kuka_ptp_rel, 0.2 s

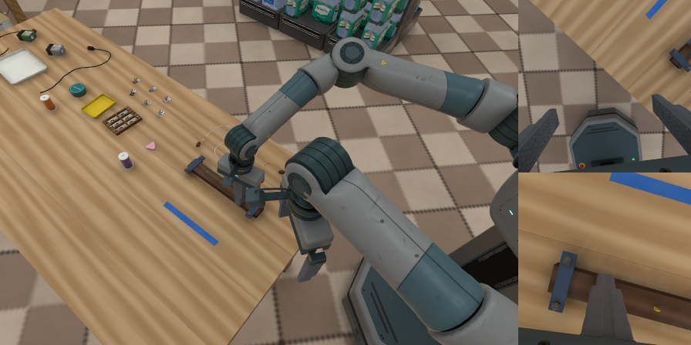R joints 98 39 -119 69 -73 65 -21, 741 -356 33, 6 6 -100, 73 -69 0, 0. L joints 106 -3 -86 55 -79 101 -120, 677 -90 298, 0 0 -100, 0 -100 0, 128. Torso joints 657. Camera 821 119 899, -16 -54 -83, -97 23 4

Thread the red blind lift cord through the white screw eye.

R: PTP_REL {A1 0.29, A2 1.22, A3 1.05, A4 1.46, A5 -0.39, A6 -3.51, A7 1.45}
R: GRIP(0.1)
